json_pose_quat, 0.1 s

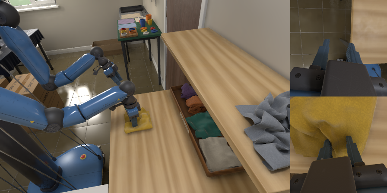R 553 -27 19, 0 -1 -100, 25 -97 1, 34. L 493 276 90, 41 -6 -91, -16 -99 0, 40. Base. Camera 590 -596 668, 5 76 -65, 99 -13 -8
{"right": {"position": [0.553, -0.027, 0.019], "rotation": [0.007, 0.992, 0.126, -0.002], "gripper": 0.034}, "left": {"position": [0.493, 0.276, 0.090], "rotation": [0.016, 0.974, -0.078, 0.214], "gripper": 0.040}, "base": [0.000, 0.000, 0.000]}

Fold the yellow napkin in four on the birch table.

{"right": {"position": [0.554, -0.030, 0.020], "rotation": [0.007, 0.992, 0.126, -0.003]}}
